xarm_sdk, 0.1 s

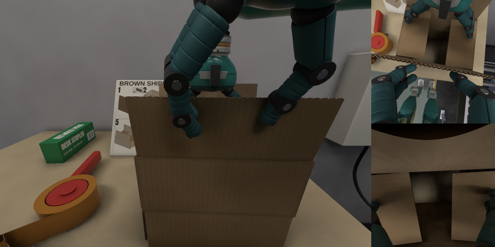R 488 -51 178, 2 -1 -100, -4 -100 1, 126, tips 0 -103 125, 12 101 129, -12 101 130. L 342 -48 258, 39 3 -92, 9 -100 1, 65, tips 0 42 145, 12 -40 146, -12 -41 147. Base. Head 0 20. Camera 200 0 300, 94 0 -34, 0 -100 0
right.set_servo_cartesian([488.5, -51.2, 177.6, 179.4, -1.0, -2.0])
right.set_gripper_position(850)
right.move_thumb(0.0, -102.6, 125.1)
right.move_index(11.5, 101.5, 129.1)
right.move_middle(-11.5, 100.6, 129.7)
left.set_servo_cartesian([342.1, -47.7, 258.0, 179.3, -23.0, 5.6])
left.set_gripper_position(438)
left.move_thumb(0.0, 41.6, 145.3)
left.move_index(11.5, -40.4, 146.4)
left.move_middle(-11.5, -40.5, 146.5)
base.move(0.0, 0.0, 0.0)
head.move(-0.1, 20.1)

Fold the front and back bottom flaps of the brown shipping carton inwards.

right.set_servo_cartesian([488.5, -52.1, 169.6, 179.3, -0.7, -2.1])
right.move_thumb(0.0, -101.0, 126.1)
right.move_index(11.5, 102.6, 127.5)
right.move_middle(-11.5, 99.8, 129.3)
left.set_servo_cartesian([369.5, -48.6, 260.9, 181.6, -27.6, 3.6])
left.set_gripper_position(441)
left.move_index(11.5, -40.8, 146.4)
left.move_middle(-11.5, -40.9, 146.5)
